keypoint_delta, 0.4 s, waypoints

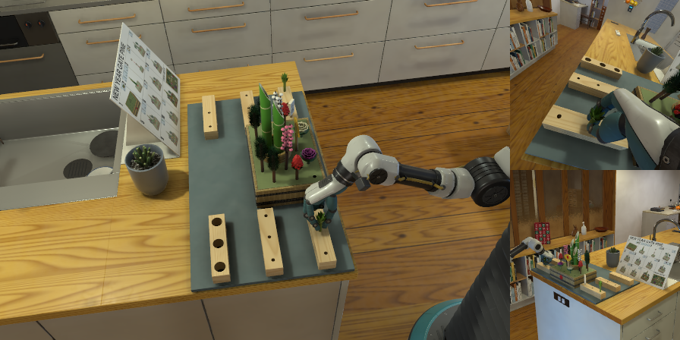R 114 981 696, 0 95 -32, -100 0 1, 1, tips 15 37 124, 23 54 125, 6 51 123, -10 40 60, -21 39 55. Base. Camera 1054, -4 74 67, 100 6 0

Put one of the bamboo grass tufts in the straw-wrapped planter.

R499459500495499499504499499t501511496i499494498m499499500r500500498l500500498 B501500500
